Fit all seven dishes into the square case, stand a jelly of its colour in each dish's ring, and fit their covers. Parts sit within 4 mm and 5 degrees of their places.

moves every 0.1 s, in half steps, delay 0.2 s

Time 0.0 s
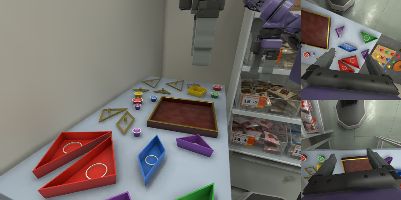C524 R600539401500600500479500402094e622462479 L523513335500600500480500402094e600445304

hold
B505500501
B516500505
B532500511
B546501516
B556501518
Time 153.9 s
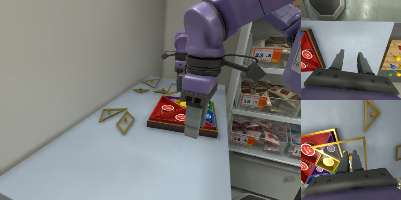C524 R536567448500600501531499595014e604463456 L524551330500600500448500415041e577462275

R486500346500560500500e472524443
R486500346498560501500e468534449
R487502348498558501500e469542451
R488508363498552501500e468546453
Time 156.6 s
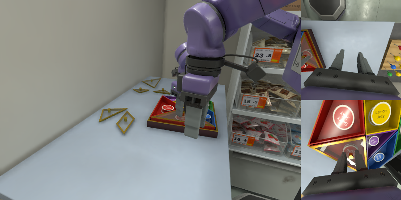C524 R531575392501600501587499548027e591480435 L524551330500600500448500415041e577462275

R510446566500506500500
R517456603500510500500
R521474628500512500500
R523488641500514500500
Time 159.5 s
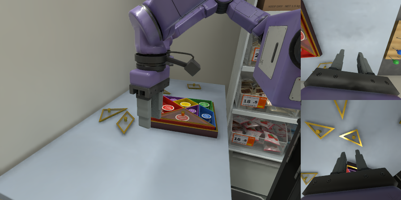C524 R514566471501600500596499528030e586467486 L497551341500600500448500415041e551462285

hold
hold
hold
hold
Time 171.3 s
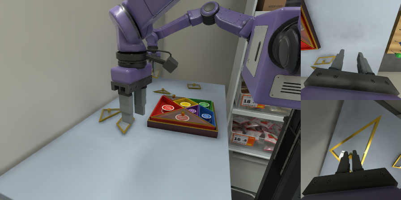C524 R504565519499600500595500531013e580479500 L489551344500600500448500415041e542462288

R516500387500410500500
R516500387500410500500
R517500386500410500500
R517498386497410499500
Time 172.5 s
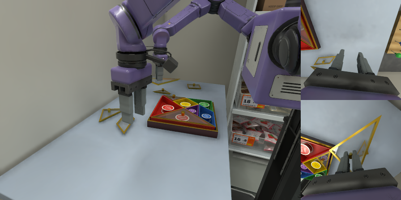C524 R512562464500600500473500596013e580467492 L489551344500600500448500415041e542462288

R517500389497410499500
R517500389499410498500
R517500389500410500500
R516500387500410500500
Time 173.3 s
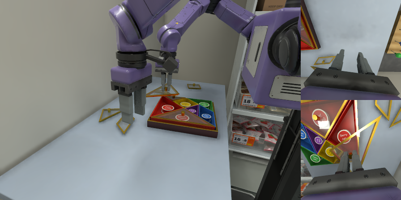C524 R518562423500600501401500515013e569468477 L489551344500600500448500415041e542462288

R502540481
R502524495
R502512499
R501506502500500500500
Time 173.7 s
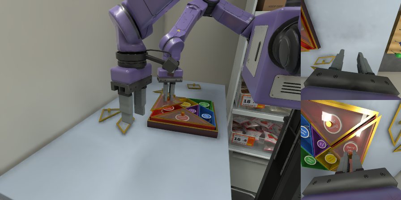C524 R519569414500600500401500490013e563472471 L489551344500600500448500415041e542462288

hold
hold
hold
hold
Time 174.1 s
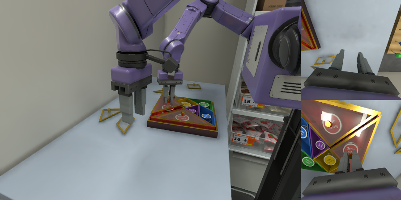C524 R519571414500600500401500489013e563473471 L489551344500600500448500415041e542462288

R500506500
R500514500
R500518500
R500516500
R500510500
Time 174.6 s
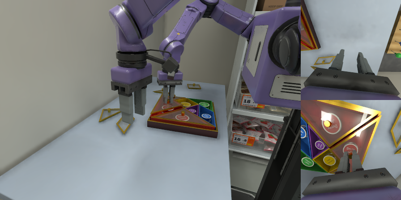C524 R519572414500600500401500489013e562473471 L489551344500600500448500415041e542462288

R503506501500500500513
hold
hold
R500500500
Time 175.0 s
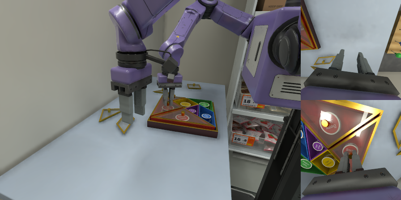C524 R519575414500600500401500489015e562475470 L489551344500600500448500415041e542462288

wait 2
R500482500 L495502513500500500489
R501464506500504500500 L486506529500502500500
R495440536500522500500 L471512559
R492430573500544500500 L458516586500504500500
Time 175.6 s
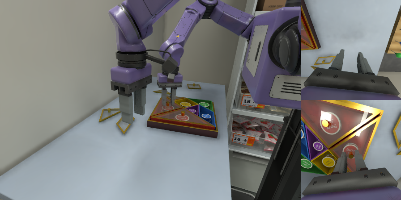C524 R519573414500600500401500489026e562474471 L488551344500600500448500415031e542462289

R486434612500568500500e558460563 L448520611500506500500
R487448636499584498503e563466569 L441522625500508500500
R486458648499592498500 L440524630501508502500
R485460650500594500500 L438526631503506501500
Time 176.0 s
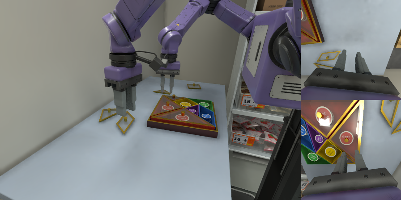C524 R517562427500600500401499516026e568468478 L481554359500600499446500416030e532460301

R485460650502594499500 L438526631503506501500e440542617
R486462648502592499500 L439526629503506501500e448552615
R487466636502584499500 L439524629501508502500e455560616
R489472617500574500500 L439526629501508502500
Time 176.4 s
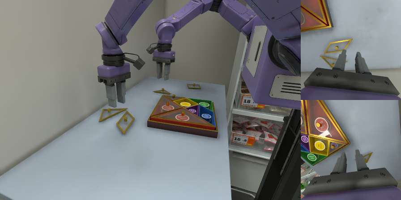C524 R515556452500600500425500566029e580465489 L470558381501600499442500418030e520464322

R492482587500554500500 L440534626501508502500
R494492556502534499500 L444544617
R496498529502518499500 L456558591503504501500
R497498513 L471566563
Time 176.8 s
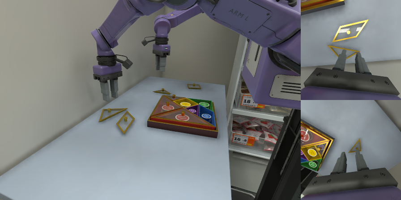C524 R513551471500600499458501591029e587464496 L460564402501600499439500421030e513476342

L483558533
L492542515502502504500
L495522503
L498510501
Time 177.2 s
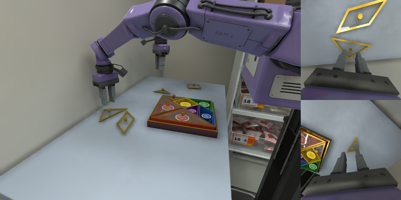C524 R513551474500600500463500593029e587465496 L455574413501600500438501422030e511491357

hold
L500502500
hold
R500500500
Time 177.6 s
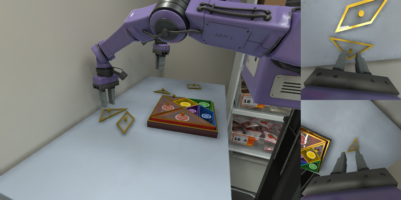C524 R513551474500600500462500593029e587465496 L455576413500600500437500422030e511492358

hold
L499502498
L500516500
L500532500
L501540502
L500536500
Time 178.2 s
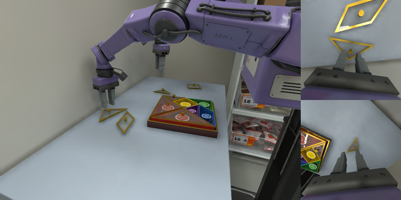C524 R513551474500600500462500593029e587465496 L455577413500600500437500422030e511493358

L500524500
hold
hold
L500500500500500500470
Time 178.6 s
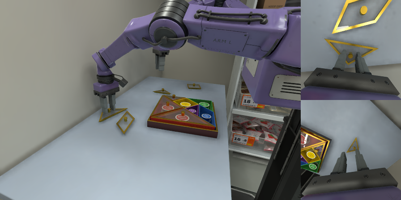C524 R513551474500600500462500593029e587465496 L455583413500600500437500422030e511497359

hold
hold
hold
hold
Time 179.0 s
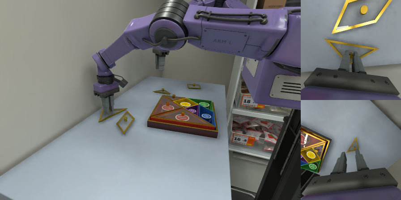C524 R513551474500600500462500593029e587465496 L455583413500600500437500422013e511497359

hold
L500484500
L503464501
L507426501500502500500e501454484
L519400502500510500500e505434473
L551396504500526500500e509414460
L586412507499546498500
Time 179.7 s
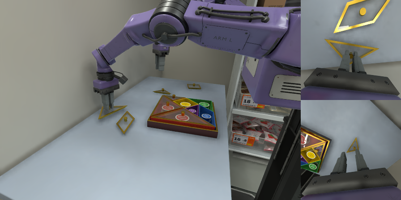C524 R513551474500600500462500593029e587465496 L455578414500600500437500422013e511493358

L621446509499562498500
L639472511499572498500
L649492513499578498500e517446462
L652498514499580498500e514460471
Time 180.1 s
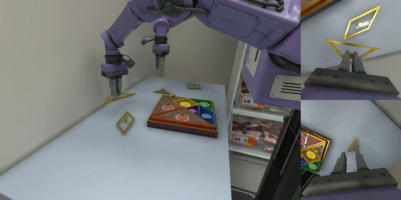C524 R513551474500600500462500593029e587465496 L464564414500600500425500434013e514478351

L652502514499580498500e512470479
L652502514499580498500e512476488
L652500514499580498500e512480496
L652500514499580498500e511484504
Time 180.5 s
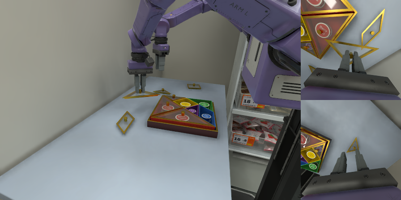C524 R513551474500600500462500593029e587465496 L492562417500600500402500479013e517470346

L651500512499580498500e511486513
R500500500 L651500512499580498500e511490522
L649500513499578498500e511494530
L649500513502578499500e513498540
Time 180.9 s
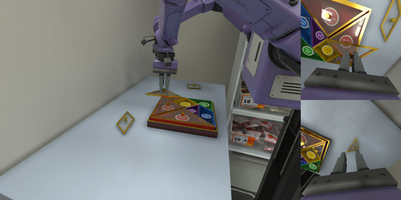C524 R513551474500600500462500593029e587465496 L518562419500600500403500526013e519466346

L649502513502578499500e515502548
L644508511499576498500e515508557
L619528510499562498500
L587546508499546498500
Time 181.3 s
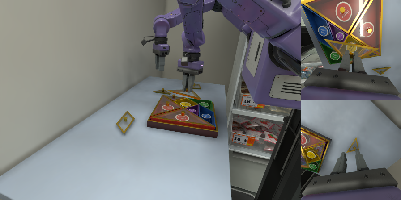C524 R513551474500600500462500593029e587465496 L543562422499600500426500567013e521465352

L549550505502526499500
L523540502
L506524499502504499500
L502514499
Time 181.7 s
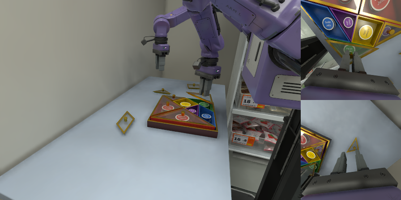C524 R513551474500600500462500593029e587465496 L561568423500600499450500587013e523469363

hold
hold
hold
L500506500
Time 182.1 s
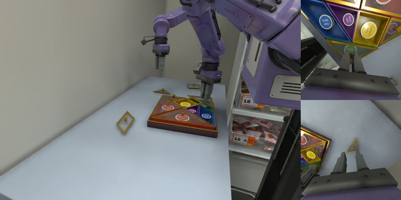C524 R513551474500600500462500593029e587465496 L562571423500600500452500587013e523470364

L503514501
L503518501
L503516501
hold
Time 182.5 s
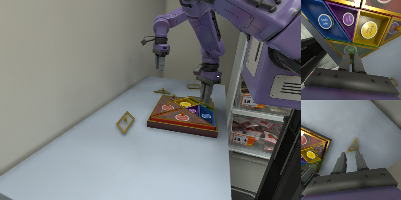C524 R513551474500600500462500593029e587465496 L562573423500600500451500587013e523471365

L500506500500500500514
hold
hold
hold
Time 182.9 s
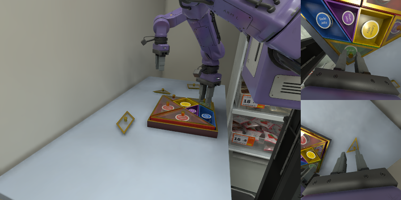C524 R513551474500600500462500593029e587465496 L562575423500600500451500587027e523471366

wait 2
L500482500
L495464498e494490479
L462448490
L423446480
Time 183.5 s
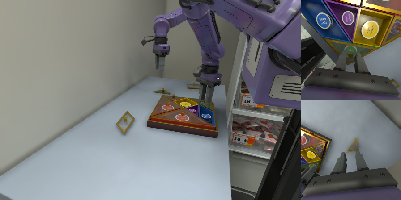C524 R513551474500600500462500593029e587465496 L562573424500600500452500588027e523471366

L384458473
L363476467499500498503e461514403
L353492464e461526408
L350498463498498501500e467532416
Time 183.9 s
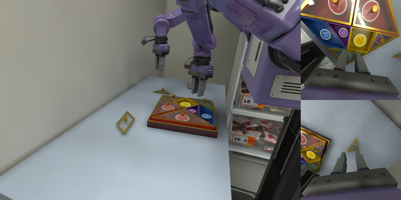C524 R513551474500600500462500593029e587465496 L549565420500600500452500587027e520469355

L348500464e474532426
L348500464e479532435
L348500464e483532444
L348498464e486532453
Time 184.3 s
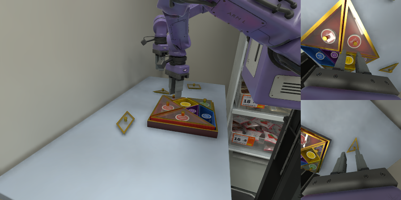C524 R513551474500600500462500593029e587465496 L526564415501600500451500587030e514474340

L348500464e488534466
L346498465e488534477
L346498465e488536488
L351498465501498502500
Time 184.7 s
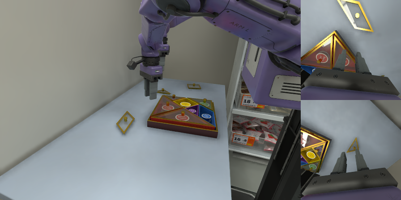C524 R513551474500600500462500593029e587465496 L497564408501600500451501587030e511480331

L364500469
L384502473
L415502482
L445504489
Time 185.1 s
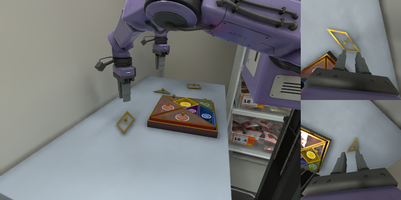C524 R513551474500600500462500593029e587465496 L472564402501600500450500587030e509486330

L473504495
L488502499
hold
hold
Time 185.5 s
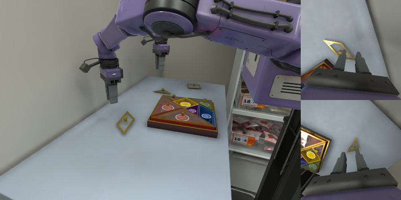C524 R513551474500600500462500593029e587465496 L463565400501600500450500587030e508489332

hold
B496500500
B484500500
B469500499
B463500499
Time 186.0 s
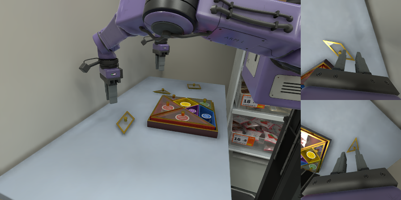C524 R513551474500600500462500593029e588465496 L462565400500600500450500587030e508489332

B469500499
B484500500
hold
hold
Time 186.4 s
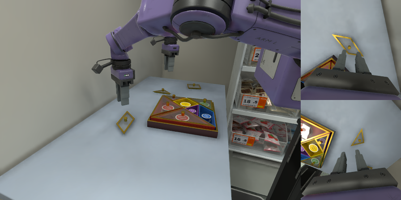C524 R526550469500600500463500593029e600465491 L476564395499600500450499587030e520489328

hold
hold
L508492498
hold
